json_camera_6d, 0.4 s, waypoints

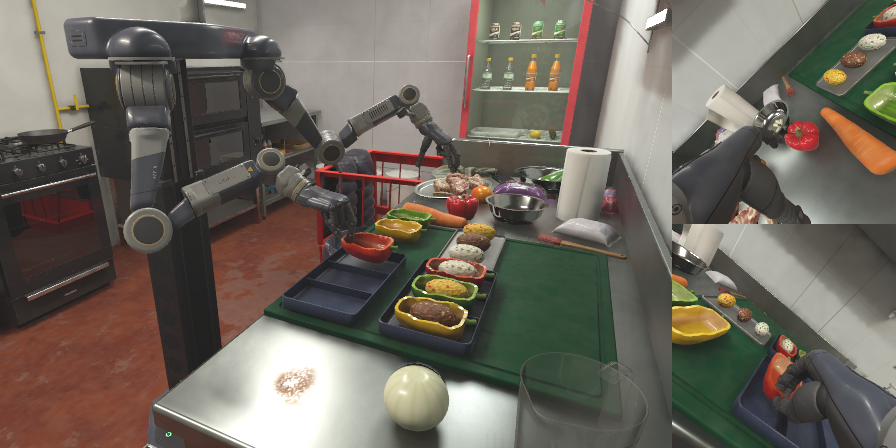R 21 28 1041, 34 92 19, 86 -22 -47, 1, tips 16 39 125, 23 56 125, 7 53 126, -10 43 56, -22 42 51. L 318 -184 1427, 1 94 35, -82 -19 54, 96, tips 15 13 123, 24 -106 124, 6 -107 125, -10 -41 66, -21 -39 60. Base. Camera 1350, -1 -94 -35
{"right": {"position": [0.021, 0.028, 1.041], "rotation": [0.387, -0.319, 0.865, 0.856, -0.223, -0.466], "gripper": 0.001, "thumb": [0.016, 0.039, 0.125], "index": [0.023, 0.056, 0.125], "middle": [0.007, 0.053, 0.126], "ring": [-0.010, 0.043, 0.056], "little": [-0.022, 0.042, 0.051]}, "left": {"position": [0.318, -0.184, 1.427], "rotation": [-0.571, 0.289, -0.768, -0.821, -0.195, 0.537], "gripper": 0.096, "thumb": [0.015, 0.013, 0.123], "index": [0.024, -0.106, 0.124], "middle": [0.006, -0.107, 0.125], "ring": [-0.010, -0.041, 0.066], "little": [-0.021, -0.039, 0.060]}, "base": [0.000, 0.000, 0.000]}

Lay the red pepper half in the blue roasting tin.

{"right": {"position": [0.020, 0.050, 1.049], "rotation": [0.371, -0.321, 0.871, 0.863, -0.227, -0.451], "gripper": 0.000, "thumb": [0.016, 0.052, 0.120], "index": [0.023, 0.049, 0.123], "middle": [0.006, 0.044, 0.121], "ring": [-0.010, 0.042, 0.056], "little": [-0.021, 0.041, 0.051]}, "left": {"position": [0.318, -0.184, 1.427], "rotation": [-0.571, 0.289, -0.768, -0.821, -0.194, 0.537], "gripper": 0.096, "thumb": [0.015, 0.013, 0.123], "index": [0.024, -0.106, 0.124], "middle": [0.006, -0.107, 0.125], "ring": [-0.010, -0.040, 0.066], "little": [-0.021, -0.039, 0.060]}, "base": [0.000, 0.000, 0.000]}
